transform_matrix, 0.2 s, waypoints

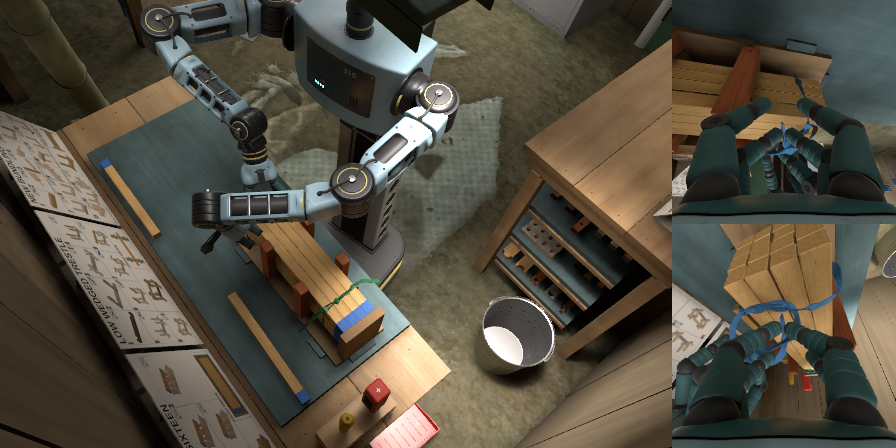R 401 4 217, 29 43 -85, -83 55 -1, 1, tips 19 -9 132, 19 8 130, -19 33 132, -19 -18 131. L 473 6 206, -40 2 -92, -6 -100 0, 26, tips 18 21 131, 19 -21 131, -19 -8 127, -19 8 128. Base. Camera 899 541 1414, -42 -27 -87, -62 79 5
right matrix: -0.470 -0.833 0.291 0.401 -0.714 0.553 0.430 0.004 -0.519 -0.006 -0.855 0.217; gripper: 0.001; thumb: 0.019 -0.009 0.132; index: 0.019 0.008 0.130; middle: -0.019 0.033 0.132; ring: -0.019 -0.018 0.131
left matrix: 0.915 -0.059 -0.400 0.473 -0.054 -0.998 0.023 0.006 -0.400 0.001 -0.916 0.206; gripper: 0.026; thumb: 0.018 0.021 0.131; index: 0.019 -0.021 0.131; middle: -0.019 -0.008 0.127; ring: -0.019 0.008 0.128
base: 0.000 0.000 0.000

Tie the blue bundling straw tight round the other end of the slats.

right matrix: -0.462 -0.798 0.388 0.396 -0.611 0.603 0.512 0.003 -0.643 -0.001 -0.766 0.224; gripper: 0.000; thumb: 0.019 -0.004 0.130; index: 0.019 -0.001 0.126; middle: -0.019 0.034 0.132; ring: -0.019 -0.018 0.132
left matrix: 0.926 -0.067 -0.371 0.473 -0.062 -0.998 0.026 0.001 -0.372 -0.001 -0.928 0.209; gripper: 0.025; middle: -0.019 0.004 0.121; ring: -0.019 -0.004 0.121
